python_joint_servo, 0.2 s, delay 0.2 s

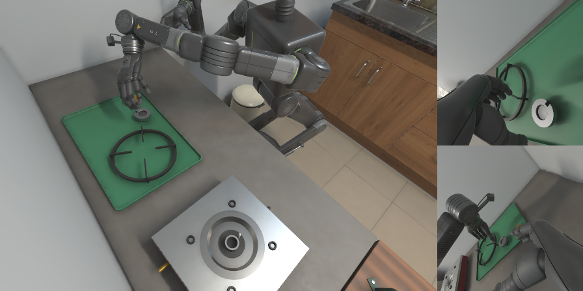R joints 32 30 22 140 79 -90 94, 410 -183 1022, 14 98 -16, 94 -18 -29, 96, tips 15 -12 123, 21 106 124, 4 106 125, -13 107 122, -28 104 102. L joints 115 -8 -105 48 74 -112 84, 603 46 927, -27 31 -91, -71 -71 -3, 74, tips 15 -2 125, 21 -91 126, 4 -92 126, -12 -92 122, -27 -90 109. Torso joints 170. Camera 641 678 1456, -31 -53 -79, -91 40 10
right.servo_j([0.562, 0.524, 0.393, 2.444, 1.372, -1.570, 1.646])
right.gripper.move(0.096)
right.move_thumb(0.015, -0.012, 0.123)
right.move_index(0.021, 0.106, 0.124)
right.move_middle(0.004, 0.106, 0.125)
right.move_ring(-0.013, 0.107, 0.122)
right.move_little(-0.028, 0.104, 0.102)
left.servo_j([2.007, -0.144, -1.832, 0.834, 1.294, -1.959, 1.466])
left.gripper.move(0.074)
left.move_thumb(0.015, -0.002, 0.125)
left.move_index(0.021, -0.091, 0.126)
left.move_middle(0.004, -0.092, 0.126)
left.move_ring(-0.012, -0.092, 0.122)
left.move_little(-0.027, -0.090, 0.109)
torso.move(0.170)

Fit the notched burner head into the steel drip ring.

right.servo_j([0.563, 0.524, 0.393, 2.445, 1.373, -1.570, 1.648])
left.servo_j([1.938, -0.186, -1.798, 0.741, 1.244, -1.953, 1.450])
left.move_index(0.021, -0.092, 0.126)
left.move_little(-0.028, -0.093, 0.107)
